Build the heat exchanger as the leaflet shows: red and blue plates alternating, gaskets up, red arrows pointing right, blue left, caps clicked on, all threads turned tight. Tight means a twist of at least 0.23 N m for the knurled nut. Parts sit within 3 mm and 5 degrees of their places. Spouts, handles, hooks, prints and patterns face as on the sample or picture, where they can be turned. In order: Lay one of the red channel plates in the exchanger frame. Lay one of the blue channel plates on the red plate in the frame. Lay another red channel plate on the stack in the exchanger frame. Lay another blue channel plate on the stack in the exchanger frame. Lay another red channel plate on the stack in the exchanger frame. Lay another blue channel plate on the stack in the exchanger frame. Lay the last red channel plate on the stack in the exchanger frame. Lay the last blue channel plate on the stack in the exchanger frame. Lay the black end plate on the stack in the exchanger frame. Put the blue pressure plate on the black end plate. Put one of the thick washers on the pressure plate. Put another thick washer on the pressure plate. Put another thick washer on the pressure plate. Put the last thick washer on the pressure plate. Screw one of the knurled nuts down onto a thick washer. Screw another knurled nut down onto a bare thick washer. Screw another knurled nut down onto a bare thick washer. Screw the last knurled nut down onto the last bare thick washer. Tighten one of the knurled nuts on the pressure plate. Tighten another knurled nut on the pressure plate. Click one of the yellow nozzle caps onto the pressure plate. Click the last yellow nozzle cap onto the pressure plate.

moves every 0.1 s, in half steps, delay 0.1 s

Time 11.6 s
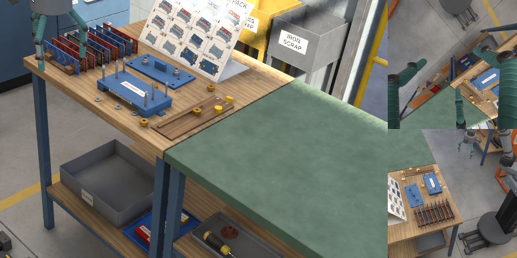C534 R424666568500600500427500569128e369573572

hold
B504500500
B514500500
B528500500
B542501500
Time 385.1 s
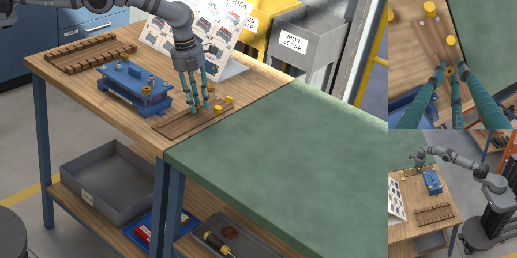C534 R525722617529595489591469473034e445643623

R463454520499434516500
R460454523499426516500
R457454525502422515500
R455456524504420514500
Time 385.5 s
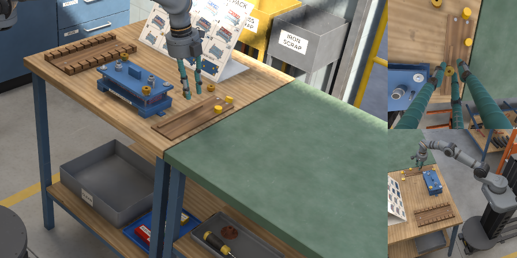C534 R517712621522598500595478521034e443631619

R457456525505420510500
R457456525507420506500
R457456525509420505500
R457460525511420503500
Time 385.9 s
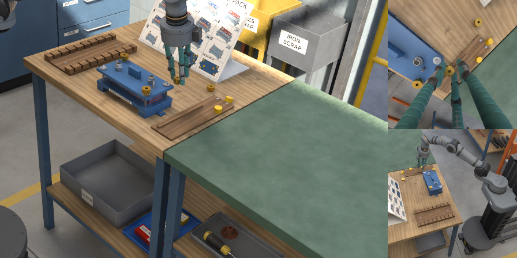C534 R507702626512598514567481572034e440623615

R461466524513422500500
R467486519514424496500
R474508517516430496500
R484528512514442496500
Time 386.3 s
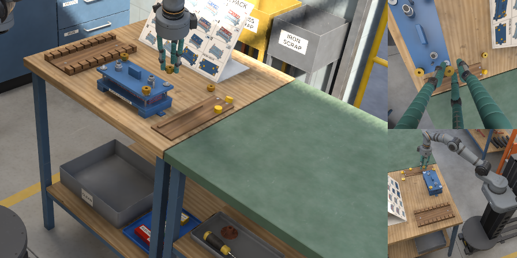C534 R500696630504597525523474594034e439622611

R493538504510458495500
R495530503507476498500
R498516499502488499500
R500506500
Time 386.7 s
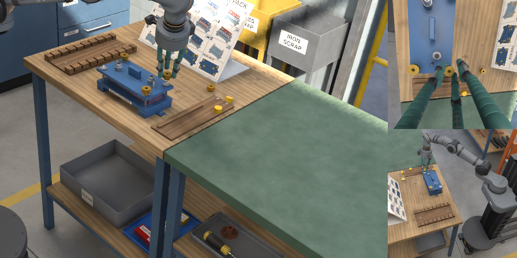C534 R498703632496594534490466594034e442629608

hold
hold
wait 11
R500502500
R501506498
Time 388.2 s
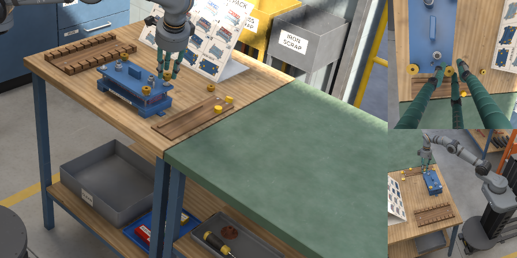C534 R498704632496594533489467594034e442630608

R501508498
R500508500
R498508499
R500508500
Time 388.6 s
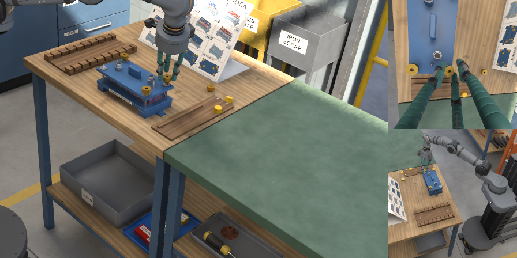C534 R498706632496594533489467594034e443631608

R500506500
hold
hold
hold
hold
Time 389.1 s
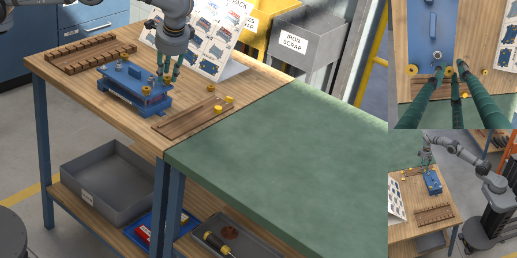C534 R498706632496594533489467594034e443631608

hold
R499502502500500500510
R499504502498500499509
R501502498488500498500e497496510
R502502494478500497496
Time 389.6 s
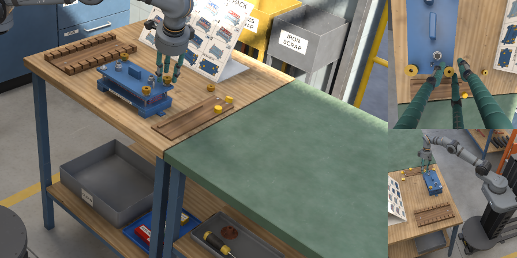C534 R498707632496594533489467594042e442631608

R501502490466500496500
R501504490459500496500
R502504494466500496500
R502504494478500497500
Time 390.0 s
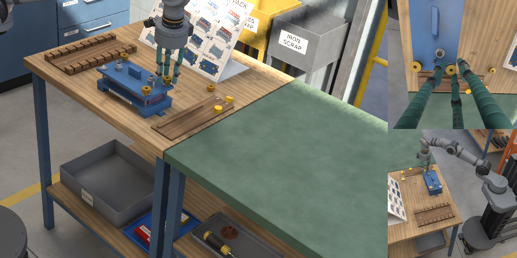C534 R498708630499599510488490599038e441628616

R502502494490500499500
hold
hold
hold
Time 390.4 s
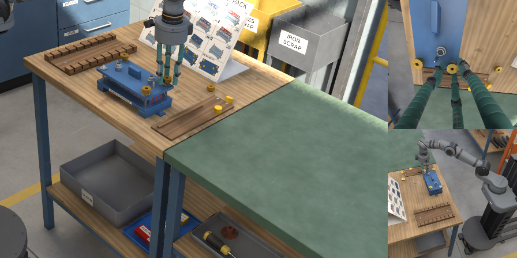C534 R499708629500600500489500599038e441627620

hold
R498500499500522500482
R498500499500548500500
R500500500500576500500
R502500501500598500500
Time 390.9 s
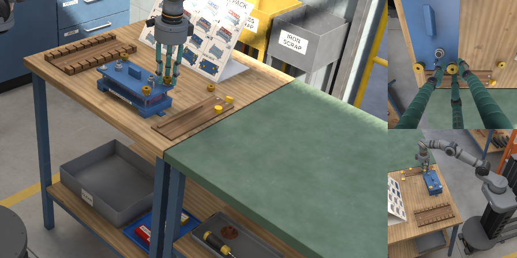C534 R498708629500600500506500600033e441627620

R499500502500606500500
R499500502499606498500
R499500502501608498500
R499500502500608500490
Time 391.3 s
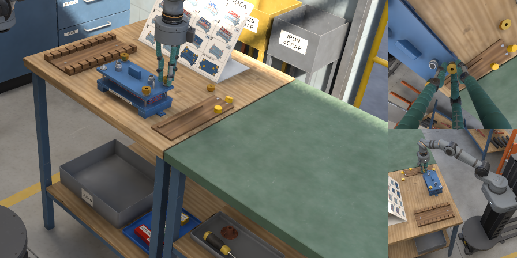C534 R499708629500600500567500575027e441626621

R499500502500608500500e502504501
R499500502500608500500
R499500502500608500500
R499500502498608499500
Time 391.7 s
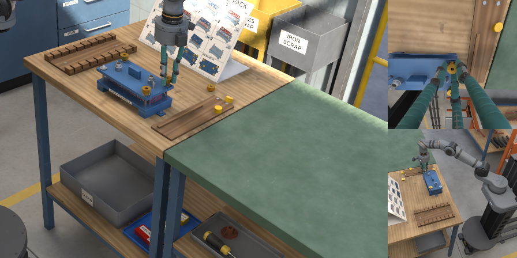C534 R498708629500600500600500492026e441626622

R499500502499608498500
R501500502501608498500
R501500502500608500500
R501500502500604500500
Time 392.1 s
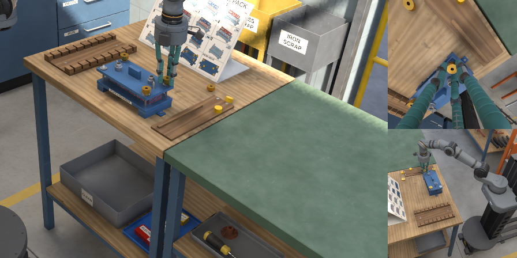C534 R498708629500600500570500428026e441625623

R501500502501584498500
R501500502500562500500e497498497
R501500502500534500500
hold
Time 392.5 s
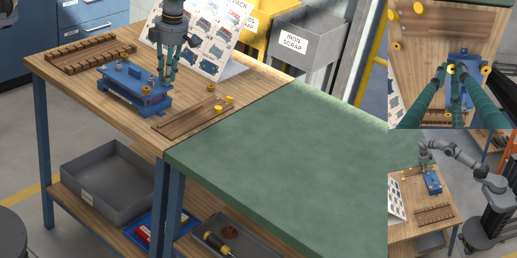C534 R498708629499600500502500400026e441625624

hold
R501500502500476500510
R502500501500446500509
R502500501500418500500
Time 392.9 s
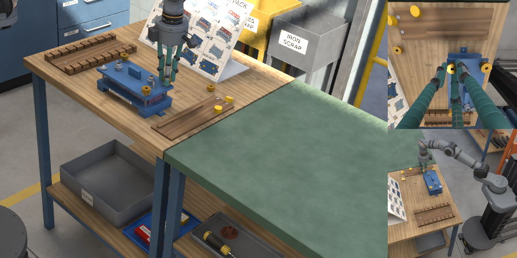C534 R498708629499600500504500400027e441625624

R500500500500396500500
R500500500500386500500
R501498498500386500500
R501500498502386501500
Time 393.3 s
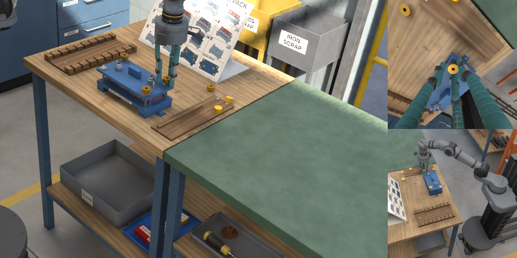C534 R498708629500600499570500428035e441625623

R501500498502384501500
R500500500500384500500
R500500500500386500500
R498500499499386502500
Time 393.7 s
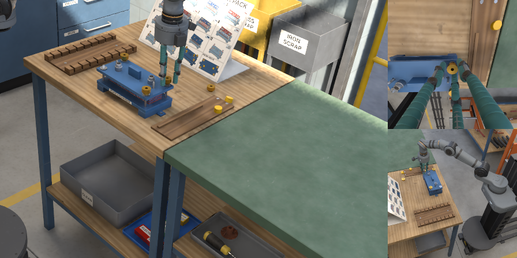C534 R499708629500600500600500508035e441625622

R500500500499386502500
R502500501500386500500e498508491
R500500500502384501500
R499500498501386502500
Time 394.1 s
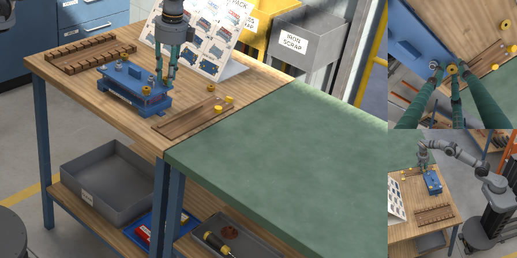C534 R499708629500600500558500581035e441626621

R500500500500386500500
R499502502500384500500
R500500500499386502500
R500500500499386502500
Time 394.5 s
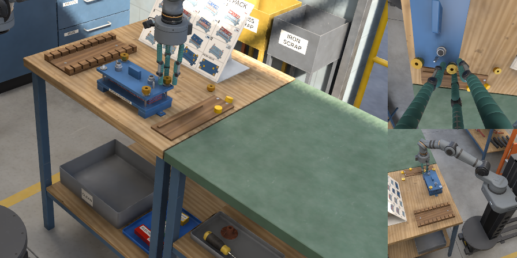C534 R498708629501600500486500599035e441626621

R500500500500386500500
R498500499500384500500
R500498500499386502500
R500500500499386502500
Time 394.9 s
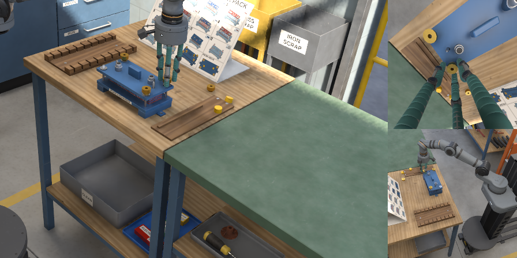C534 R498708629500600500410500543035e441626620

R500502500499384502500e499508496
R500500500500386500500
R501500498502390501500
R500500500499408502500
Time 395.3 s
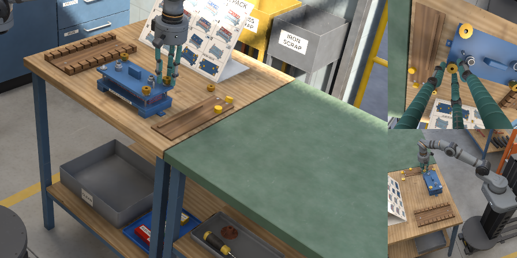C534 R498708629500600500409500459035e441628620

R499500502499438502485
R499500502500490500500
R501500498501540498500
R501500498500580500500
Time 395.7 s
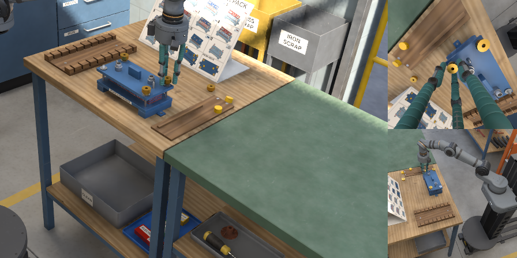C534 R498708629500600500435500424031e441628620

R500500500500604500500e501504498
R500500500498614499500
R500500500500616500500
R500500500500616500490
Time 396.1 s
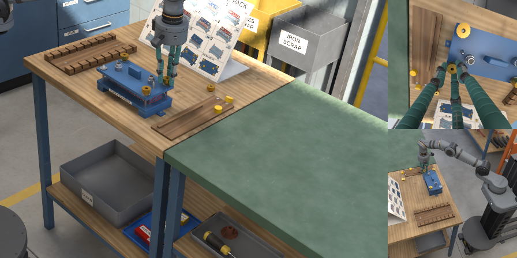C534 R498708629500600500401500486026e441628620

R500500500498616499500
R500500500501616498500e497496495
R500500500501616498500
R500500500500616500500
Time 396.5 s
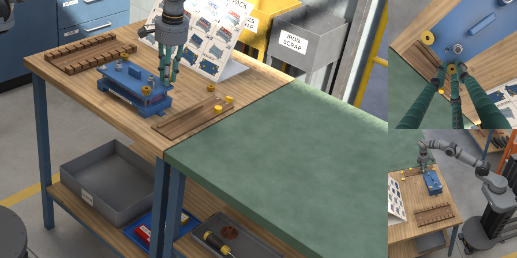C534 R499708629500600500426500567026e441627620

R499500502500616500500
R499500502499616498500
R499500502498616499500
R499500502500616500500e500502500
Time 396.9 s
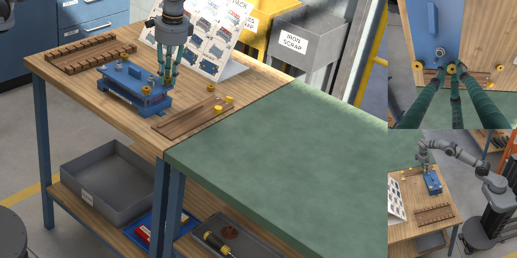C534 R499708629500600500505500600026e441626621

R499500502501616498500
R499500502499616498500
R499500502498616499500
R499500502500614500500
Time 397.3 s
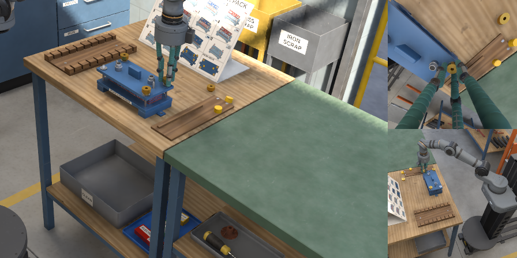C534 R498709629500600500573500568026e441626621

R499500502498614499500
R499500502498616499500e499498504
R501500502498616499500
R501500502498616499500
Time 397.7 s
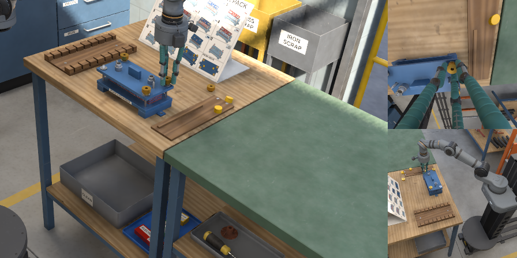C534 R498709629500600500597500477026e441625622

R501500502499616498500
R501500502499616498500
R501500502500612500500
R501500502500592500500
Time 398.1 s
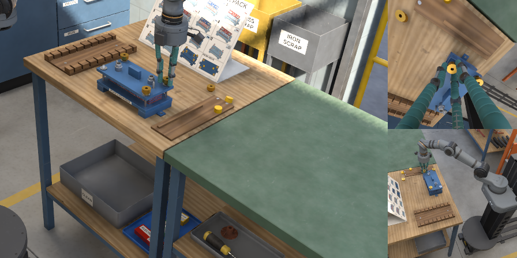C534 R498709629500600500544500410026e441625623

R501500502500566500500
R502500501500534500500
hold
R502500501500502500500
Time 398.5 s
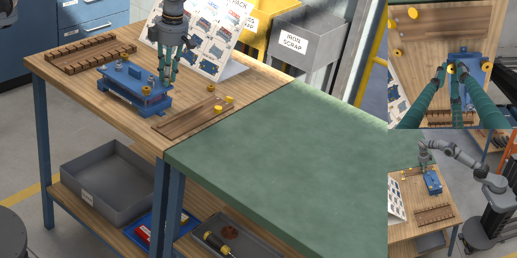C534 R498709629499600500495500400026e441625625

hold
hold
R502500501500474500510
R502500501500446500509
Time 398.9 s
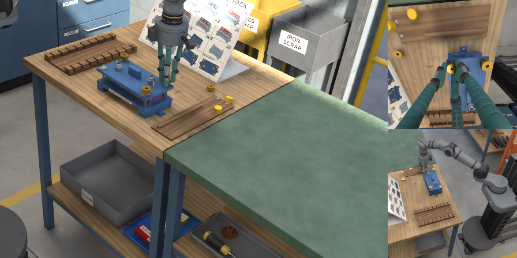C534 R498709629499600500493500400026e441625625

R502500501500416500500
R500500500500394500500e497500489
R499500498500386500500
R499498498500386500500
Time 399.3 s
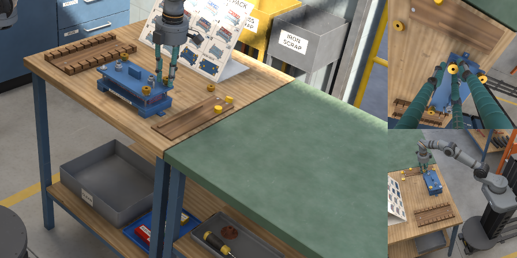C534 R499709629500600500549500413035e441625624

R500500500500386500500
R499500502501384502500
R500500500501384502500
R501500498500384500500
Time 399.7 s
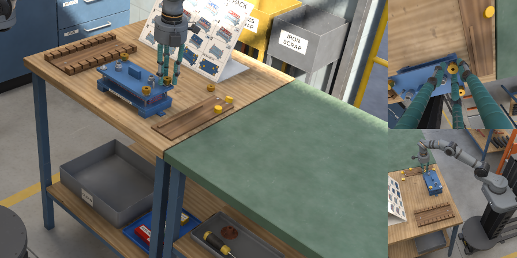C534 R498708629500600500598500482035e441626622

R500500500500384500500
R499500502500386500500
R500502500502386501500
R500500500501384502500e500510492
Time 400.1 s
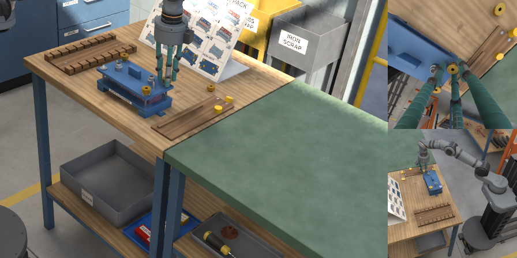C534 R498709629501600500577500564035e441625622

R501500498499384502500
R501500498500386500500
R499500502500386500500
R499500502500384500500
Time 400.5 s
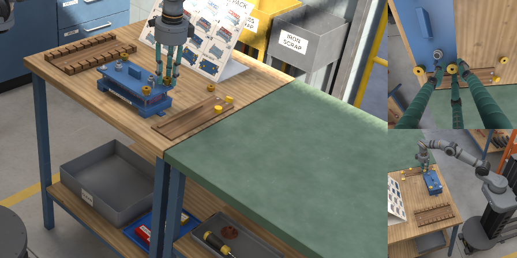C534 R498709629500600500500500600035e441626621

R500500500499384502500
R501500498499384502500
R500500500499384502500
R500500500500386500500e498510491
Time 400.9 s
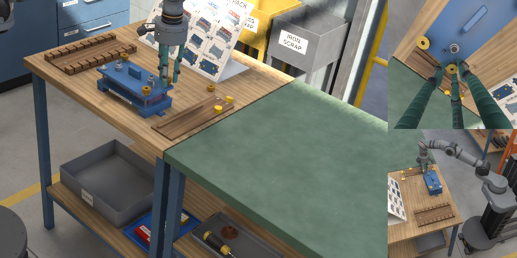C534 R498709629500600500422500563035e441627621

R500500500500386500500
R499500498499386502500
R500500500499384502500
R499500502499388502500
